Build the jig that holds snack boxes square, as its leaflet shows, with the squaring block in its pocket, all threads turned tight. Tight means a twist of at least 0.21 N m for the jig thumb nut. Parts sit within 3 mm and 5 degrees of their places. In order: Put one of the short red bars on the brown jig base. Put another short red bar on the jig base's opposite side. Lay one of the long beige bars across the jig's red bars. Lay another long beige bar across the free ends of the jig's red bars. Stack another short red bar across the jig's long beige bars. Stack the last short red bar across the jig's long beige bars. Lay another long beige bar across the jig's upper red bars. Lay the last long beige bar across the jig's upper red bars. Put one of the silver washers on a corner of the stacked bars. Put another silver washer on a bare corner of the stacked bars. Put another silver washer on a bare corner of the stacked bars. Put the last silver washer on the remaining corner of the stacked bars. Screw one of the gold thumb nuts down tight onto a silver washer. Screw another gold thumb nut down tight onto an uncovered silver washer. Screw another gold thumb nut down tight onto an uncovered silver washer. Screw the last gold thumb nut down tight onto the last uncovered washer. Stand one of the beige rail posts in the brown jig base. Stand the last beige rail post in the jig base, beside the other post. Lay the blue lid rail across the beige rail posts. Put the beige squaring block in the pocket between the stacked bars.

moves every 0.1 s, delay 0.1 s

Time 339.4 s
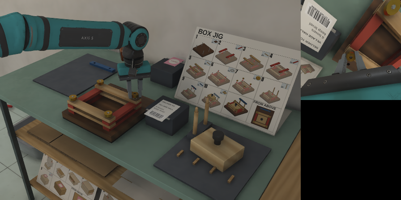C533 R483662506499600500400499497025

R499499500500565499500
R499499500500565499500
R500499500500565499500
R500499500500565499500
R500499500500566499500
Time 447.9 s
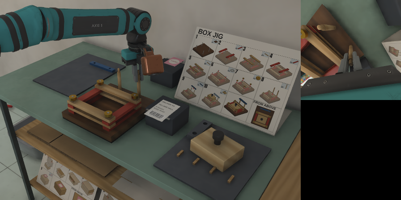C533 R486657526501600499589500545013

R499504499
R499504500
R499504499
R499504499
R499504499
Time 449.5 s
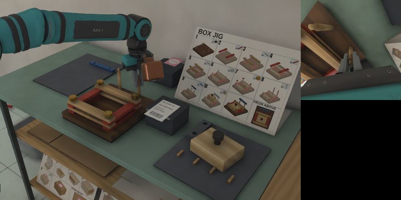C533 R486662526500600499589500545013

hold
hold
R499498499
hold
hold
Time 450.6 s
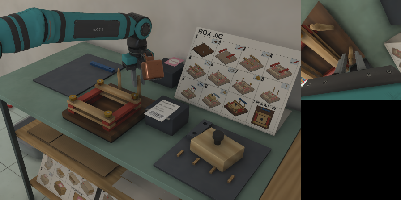C533 R486660526500600499589500545026

R497448502
R494446508500499500500
R485463524500496500500
R475485540500493500503
R468503552500491500500
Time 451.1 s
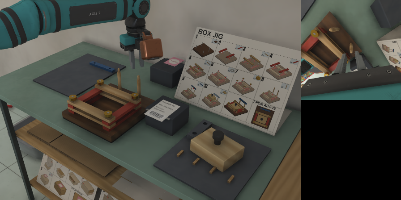C533 R484641531501600499588500547026

R465511555500490500500
R465513556501490501500
R465514555501490501503
R466516555501490501500
R466516555501490500500
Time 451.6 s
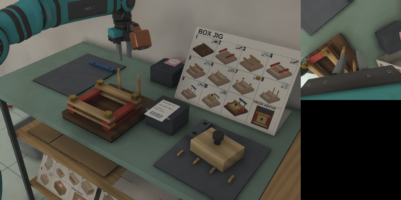C533 R471645552500600499581500558032

R466517555501490500500
R466518555501491500503
R467520554501491500500
R467521554501491500500
R468524553501490501500
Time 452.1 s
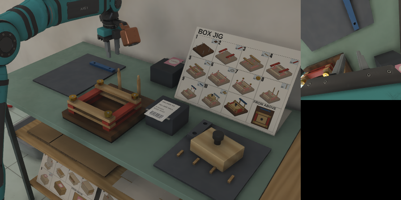C533 R455654579501600499571500571035

R468527551501491501503
R472529546500492501500
R475531540500493500500
R481531530501494500500
R487528520501496500500
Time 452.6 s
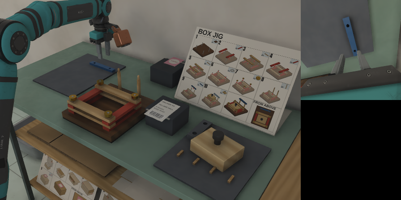C533 R442667600500600499561501579038

R493521510
R497515504
R499508501
hold
hold
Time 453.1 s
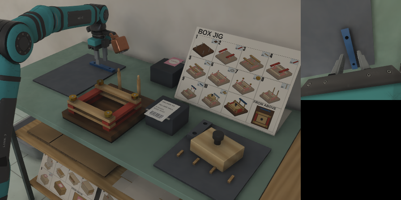C533 R439675604500600500559500581038

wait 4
R501498498
hold
hold
R501499499
hold
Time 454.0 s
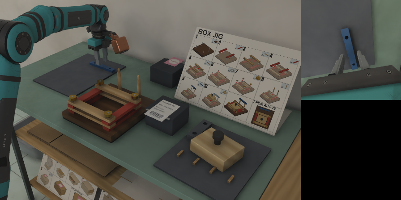C533 R440675603500600500559500581038

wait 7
R499499499
R499501499
R499504499
R499505499
R499506499
R499505499
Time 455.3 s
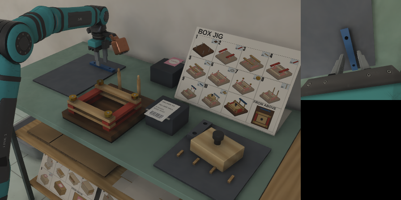C533 R440677604500600500559500581038

R500505499
R500505499
R500505499
R500505499
R500504499
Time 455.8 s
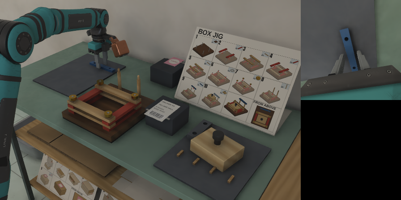C533 R439680603500600500559500581038

R500503499
R500502499
hold
hold
R500498499500500500462
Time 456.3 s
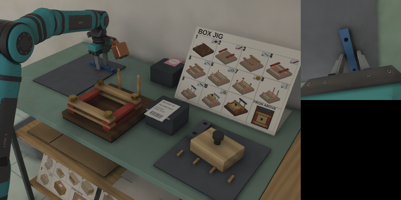C533 R439682604500600500559500581038

hold
hold
hold
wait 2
R500493498
R500485498
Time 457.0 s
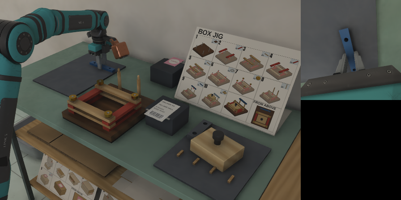C533 R439681603500600500559500581021

R501471497
R503458495
R506447489
R509441481
R515442470
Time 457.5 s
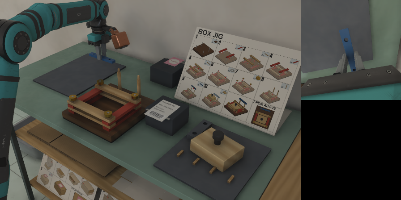C533 R441664600500600500559500581021

R519448461
R524459452
R527468446
R530478443
R531485440
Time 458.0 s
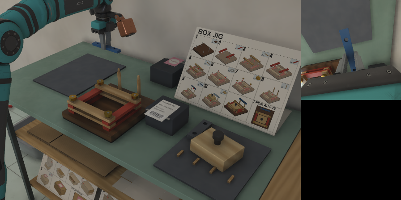C533 R452647580500600500559500581021

R531492439
R531496438
R531498438
R531499439
R529500442
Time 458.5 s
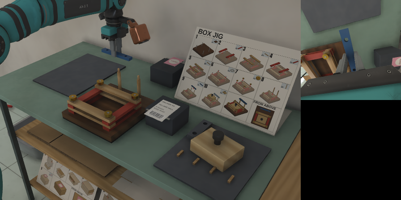C533 R466645554500600500559500581021

R526501446
R522502455
R518502463
R513503475
R507503484
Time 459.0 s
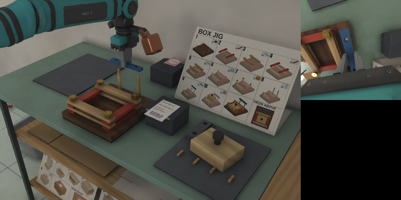C533 R475646536500600500559500581021

R503502492
hold
hold
R499499499
hold
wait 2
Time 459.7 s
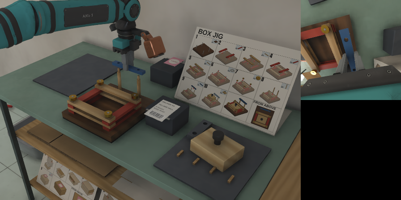C533 R477647534500600500559500581021

hold
R498498500
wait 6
R499500500
R499502500
R499504500
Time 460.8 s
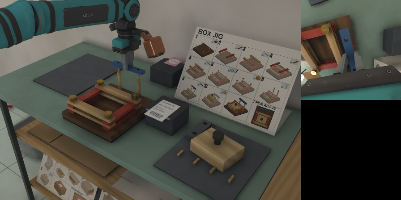C533 R476648534500600500559500581021

R499505499
R499505499
R499505499
R499505500
R499505500
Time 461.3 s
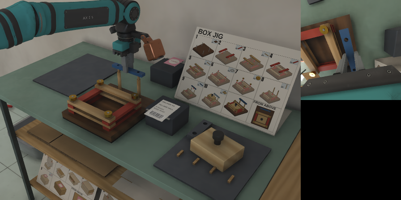C533 R476650534500600500559500581021

R499505500
R499505499
R499505499
R499505499
R499504500
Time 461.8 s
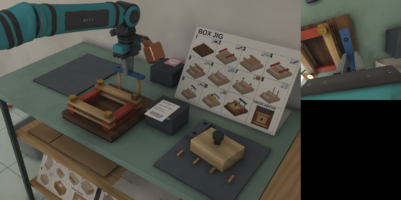C533 R476653534500600500559500581021

R499503500
hold
hold
R499499499
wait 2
R499498500500501500513
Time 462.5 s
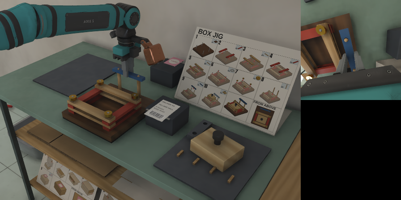C533 R476654534500600500559500581021

hold
hold
R499499499
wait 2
R499493499
R500486499
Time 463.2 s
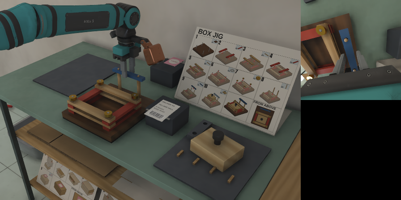C533 R476654534500600500560500580034

R503476495
R509472488500500500503
R520477475
R532488462
R540497453
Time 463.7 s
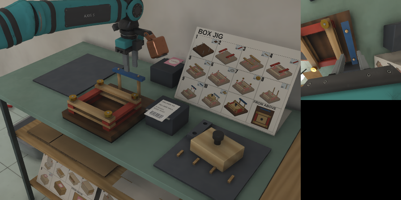C533 R482645527500600500560500580037

R543502450500500500504
R543504450
R543505450
R543505450
R543505449500500499504
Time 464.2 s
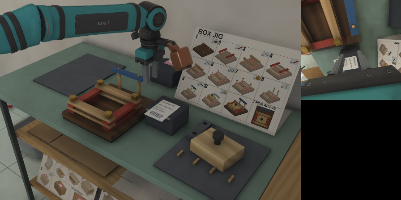C533 R502647506499600500560500580041

R542506449
R542506449
R542507450
R543507450499500499504
R543507450
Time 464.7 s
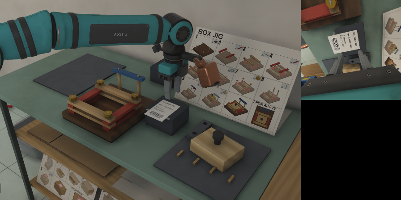C533 R521650484499600501560500580049

R543507450
R543507450
R542508450499500500504
R540508452
R537508456
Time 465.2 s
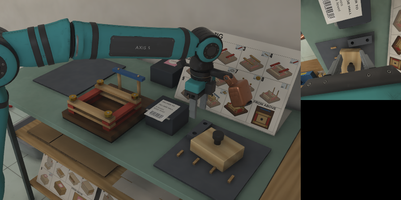C533 R540654463499600500560500580053

R531507463500500499500
R524506471
R516506480
R510504487
hold
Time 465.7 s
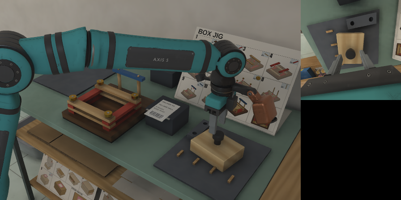C533 R550657451500600500560500580053

R501500497
hold
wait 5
R499500500
R499502499
R499503499
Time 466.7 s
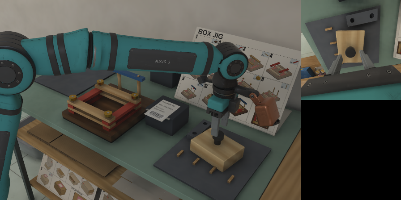C533 R551658450500600500560500580053

R498504498
R498504499
R498505499
R499505499
R499505499
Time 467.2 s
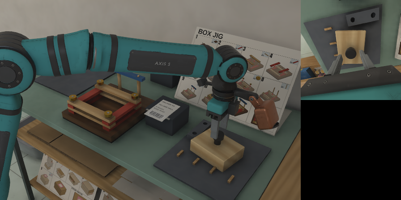C533 R551661450500600500560500580053

R499505500
R499505500
R499504500
R499504499
R499504499
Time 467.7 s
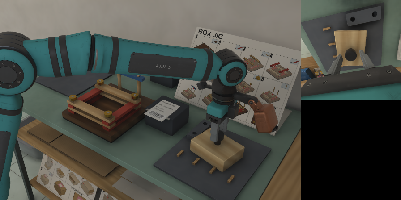C533 R551663450500600500560500580053

R499505500
R499504500
R498503500
hold
hold
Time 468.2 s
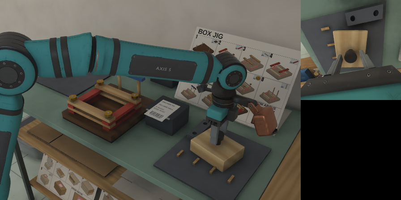C533 R551666450500600500560500580053

hold
R499499500500500500460
R499499499500500500460
R499499499500500500460
R499498499500500500490
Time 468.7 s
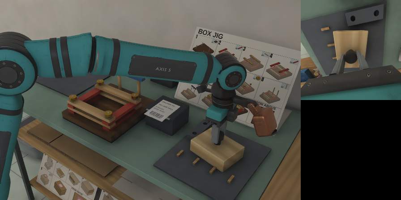C533 R551666450500600500560500580035

R499498500500500500490
R499498500500500500490
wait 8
R499492500
R498485500
R494471502
R488460506500499499500
R476453513500498499500
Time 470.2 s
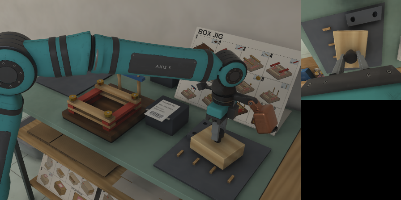C533 R550661450500600500560500580035

R464454520500497500500
R454460526500497500500
R448468529500497500500
R444476532500496500500
R442481533500496500500
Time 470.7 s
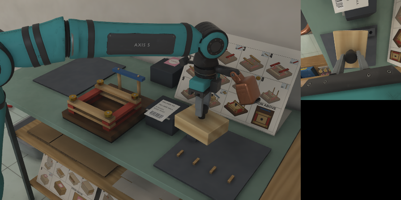C533 R533644460500600500556500583035

R441485533500496500500
R441489533501496500500
R441492533501496501500
R440494534500496501500
R440495534500496501500
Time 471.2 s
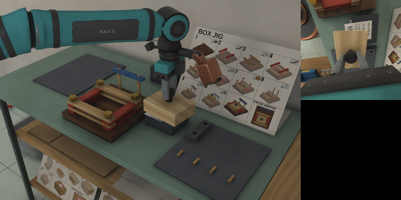C533 R508639475500600500551500586035

R440496534500496500500
R440496534501496500500
R440496534501496500500
R440497534501496500500
R441498534500496501500
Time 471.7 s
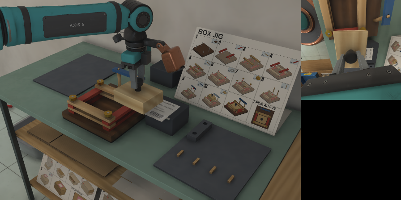C533 R482638489501600500546500589035

R444498532500496501500
R448499530500497501500
R456500525501497500500
R464501520
R475502514
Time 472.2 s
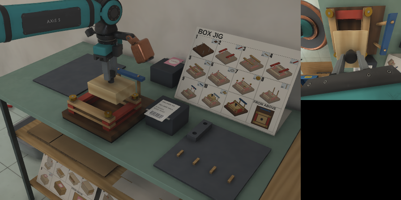C533 R460638502500600500542500591035

R484502509500499501500
R491501505
hold
hold
hold
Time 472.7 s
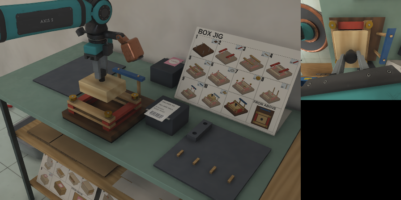C533 R455640506500600500540500591035

R500498499
hold
hold
hold
hold
hold
R499498499
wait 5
R499502499
R499507499501500499500
R499515499
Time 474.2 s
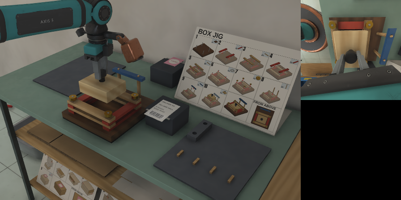C533 R455641505500600500540500591035

R499522499501500500500
R500527499
R500529499
R499527499
R499524499
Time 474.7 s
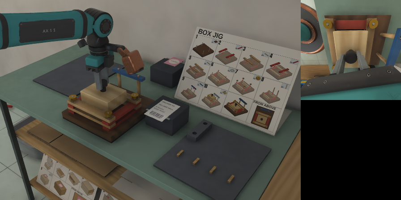C533 R455653505500600501540499591035

R499519499
R499515499
R499510499
R499505500
R499502500
